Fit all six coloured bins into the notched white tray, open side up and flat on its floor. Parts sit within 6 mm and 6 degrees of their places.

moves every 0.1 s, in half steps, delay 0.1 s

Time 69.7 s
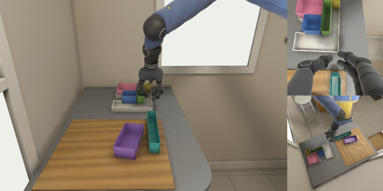C523 R509597477500592538600501498011t500483676i515516678m485516678e593467491

R515498389496496498500e467496462
R516498391e467494457
R516498391e465474434
R516498391499498498500e465474430
R514498399e468488445
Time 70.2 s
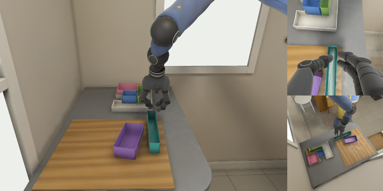C523 R513598448500593537600500500011t500483676i515516678m485516678e584461477

R513506419497498499500e473504463
R510510440e478510474
R507510464e484514487
R502508482
R502504492
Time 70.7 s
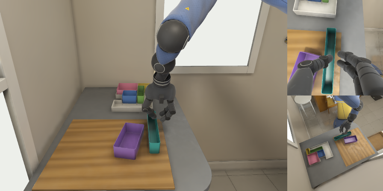C523 R515600431500593536600500501011t500483676i515516678m485516678e578459466

hold
hold
hold
R502506499500498500500
R503516501
R503526501
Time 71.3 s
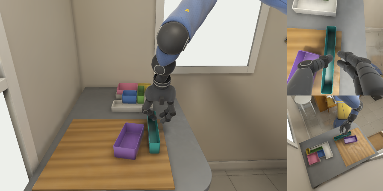C523 R515602431500593536600500502011t500483676i515516678m485516678e577460466

R500530500
R501532497
R502528496
R501520497
R502512499
